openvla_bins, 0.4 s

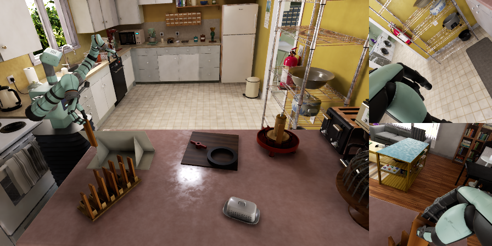R -457 -10 994, 53 78 34, -23 52 -82, 6, tips 13 30 104, 19 48 105, 6 48 105. L -589 -518 1819, 5 87 50, -96 17 -21, 39, tips 13 -4 105, 13 -75 105, 5 -36 62. Base. Camera 879, -5 -87 -50

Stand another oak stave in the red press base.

128 110 121 128 124 127 0 128 128 128 128 128 128 128 128 128 128 128 128 128 128 128 123 128 128 128 128 128 128 128 128 128 128 128 128
